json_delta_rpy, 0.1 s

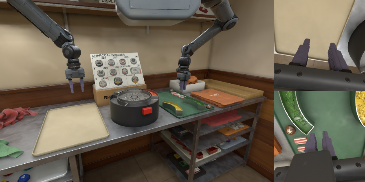R 345 -326 131, -1 0 -100, -30 95 0, 17. L 150 400 218, 0 0 -100, 31 -95 0, 44. Base. Camera -655 164 448, 95 -12 -30, -13 -99 -1

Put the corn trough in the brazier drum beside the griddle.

{"right": {"position": {"x": -0.2, "y": -10.1, "z": -7.8}, "rotation": {"roll": -0.1, "pitch": 0.0, "yaw": -1.4}}}
